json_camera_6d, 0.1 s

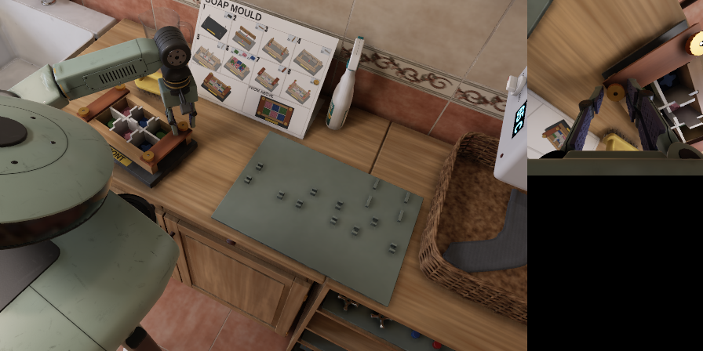R -218 -141 1064, -7 56 82, -93 26 -26, 37. Base. Camera 911, 7 -56 -82
{"arm": {"position": [-0.218, -0.141, 1.064], "rotation": [0.360, 0.784, -0.506, -0.930, 0.259, -0.260], "gripper": 0.037}, "base": [0.000, 0.000, 0.000]}

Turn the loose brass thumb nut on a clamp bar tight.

{"arm": {"position": [-0.218, -0.142, 1.065], "rotation": [0.745, 0.578, -0.333, -0.663, 0.588, -0.463], "gripper": 0.037}, "base": [0.000, 0.000, 0.000]}
